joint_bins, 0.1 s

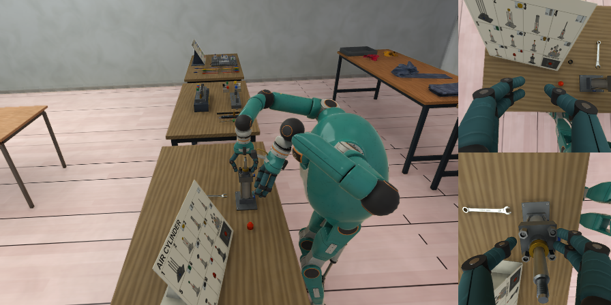R joints 111 23 -77 81 -77 90 70, 418 84 186, 0 -2 -100, -98 -20 0, 61, tips 0 -38 146, 12 42 147, -12 38 147. L joints 130 120 -89 127 -78 93 -47, 332 421 337, 42 8 -91, 16 -99 -2, 30, tips 0 24 146, 12 -23 147, -12 -23 147. Torso joints 482. Base. Camera 286 1203 940, 15 -85 -51, -99 -15 -3

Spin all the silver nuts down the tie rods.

131 117 128 116 128 128 128 115 128 128 128 128 128 128 128 128 128 128 128 128 128 128 128 128 61 128 128 128 128 128 128 128 128 128 128 128 128 128
